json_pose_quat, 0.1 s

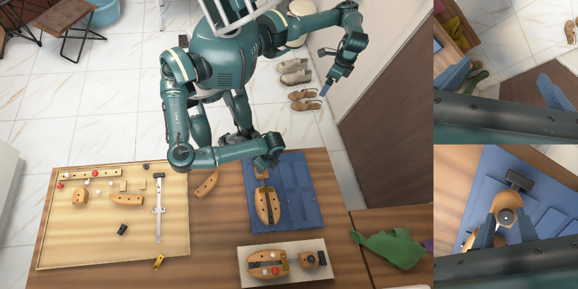R 441 -68 834, 0 0 -100, -23 97 0, 34. L 318 322 981, -1 0 -100, -39 92 0, 110. Base. Camera 666 -434 1756, -39 25 -89, 51 86 2
{"right": {"position": [0.441, -0.068, 0.834], "rotation": [0.000, -0.117, 0.993, 0.001], "gripper": 0.034}, "left": {"position": [0.318, 0.322, 0.981], "rotation": [0.004, 0.199, -0.980, 0.000], "gripper": 0.110}, "base": [0.000, 0.000, 0.000]}

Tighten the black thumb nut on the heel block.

{"right": {"rotation": [0.000, -0.349, 0.937, 0.001], "gripper": 0.013}}
